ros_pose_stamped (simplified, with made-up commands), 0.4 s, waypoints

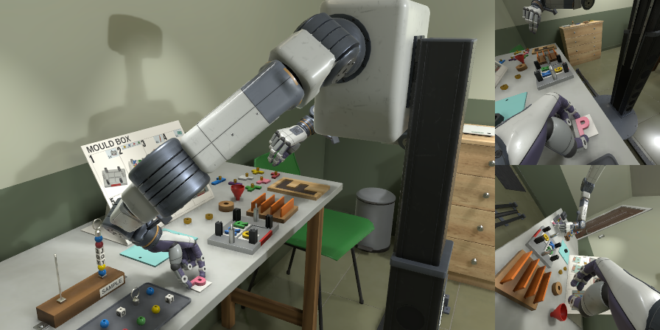R 394 -287 155, 50 27 -82, 5 94 33, 15, tips 15 32 125, 24 61 125, 6 62 125, -10 40 66, -22 39 60. L 345 246 16, -47 3 -88, 6 100 0, 20, tips 15 -23 124, 15 -72 125, 6 -44 74, -10 -40 66, -21 -39 59. Base. Camera -198 970 574, 46 -83 -30, -87 -49 1
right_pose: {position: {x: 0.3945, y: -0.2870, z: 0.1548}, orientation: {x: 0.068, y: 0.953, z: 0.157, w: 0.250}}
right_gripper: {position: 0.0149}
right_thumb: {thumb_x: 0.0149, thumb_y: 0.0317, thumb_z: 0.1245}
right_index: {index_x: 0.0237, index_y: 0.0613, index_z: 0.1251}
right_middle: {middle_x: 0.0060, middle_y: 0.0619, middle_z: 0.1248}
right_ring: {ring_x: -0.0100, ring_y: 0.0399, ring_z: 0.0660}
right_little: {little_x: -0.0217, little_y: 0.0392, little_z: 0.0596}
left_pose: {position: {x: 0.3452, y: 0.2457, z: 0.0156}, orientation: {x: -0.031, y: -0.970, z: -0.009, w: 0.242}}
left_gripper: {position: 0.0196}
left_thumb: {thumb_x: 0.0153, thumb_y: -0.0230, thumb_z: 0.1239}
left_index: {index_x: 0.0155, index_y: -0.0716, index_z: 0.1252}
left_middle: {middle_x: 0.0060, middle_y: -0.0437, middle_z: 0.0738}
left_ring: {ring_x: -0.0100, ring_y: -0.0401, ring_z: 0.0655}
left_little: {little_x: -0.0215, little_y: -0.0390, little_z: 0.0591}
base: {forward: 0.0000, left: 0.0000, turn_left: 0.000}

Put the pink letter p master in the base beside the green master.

right_pose: {position: {x: 0.3946, y: -0.2870, z: 0.1547}, orientation: {x: 0.068, y: 0.953, z: 0.157, w: 0.251}}
right_thumb: {thumb_x: 0.0150, thumb_y: 0.0317, thumb_z: 0.1241}
right_index: {index_x: 0.0237, index_y: 0.0615, index_z: 0.1251}
right_middle: {middle_x: 0.0060, middle_y: 0.0620, middle_z: 0.1249}
right_ring: {ring_x: -0.0101, ring_y: 0.0399, ring_z: 0.0663}
right_little: {little_x: -0.0212, little_y: 0.0392, little_z: 0.0601}
left_pose: {position: {x: 0.3454, y: 0.2447, z: 0.0345}, orientation: {x: -0.029, y: -0.970, z: -0.008, w: 0.242}}
left_gripper: {position: 0.0033}
left_thumb: {thumb_x: 0.0156, thumb_y: -0.0284, thumb_z: 0.1232}
left_index: {index_x: 0.0157, index_y: -0.0666, index_z: 0.1245}
left_middle: {middle_x: 0.0061, middle_y: -0.0437, middle_z: 0.0686}
left_ring: {ring_x: -0.0099, ring_y: -0.0400, ring_z: 0.0612}
left_little: {little_x: -0.0200, little_y: -0.0390, little_z: 0.0543}
base: {forward: 0.0000, left: -0.0001, turn_left: 0.000}
